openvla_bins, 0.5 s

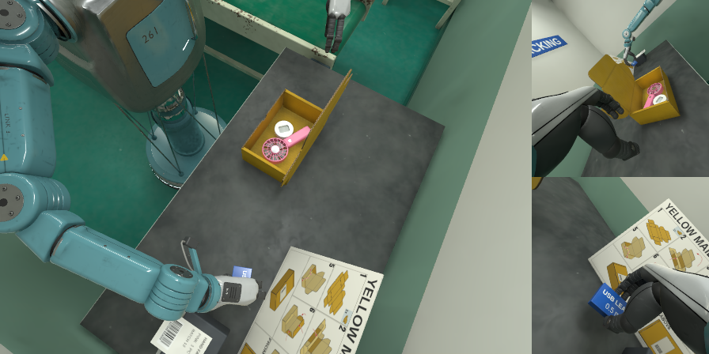R -56 254 639, -4 33 94, 99 15 -1, 40, tips 15 15 124, 22 70 125, 4 70 125. L 174 -380 760, -5 56 83, 4 -83 56, 60, tips 15 -9 124, 21 -84 125, 4 -84 125. Base. Camera 1581, 4 -33 -94

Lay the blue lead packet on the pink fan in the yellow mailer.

129 58 113 128 130 130 66 128 128 128 128 128 128 128 128 128 128 128 128 128 128 128 160 128 128 128 128 128 128 128 128 128 128 128 128
